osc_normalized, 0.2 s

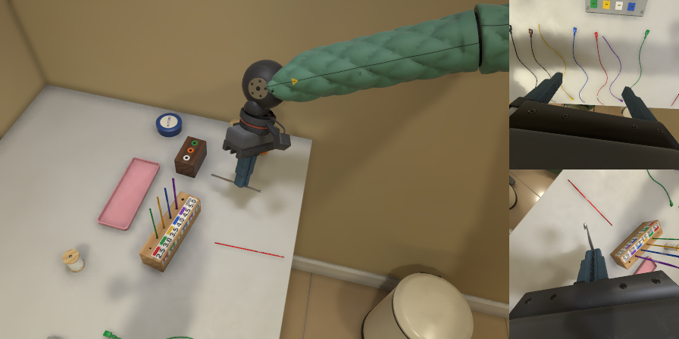R 692 -529 96, 0 44 -90, 42 82 40, 4. L 680 -40 183, 0 0 -100, 0 -100 0, 110. Camera 539 -90 753, 17 -58 -80, -93 -37 7

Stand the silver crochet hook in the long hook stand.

[0.079, 0.020, 0.076, 0.135, 0.120, -0.152, 1.00, 0.000, 0.001, 0.000, 0.000, 0.000, 0.000, -1.00]
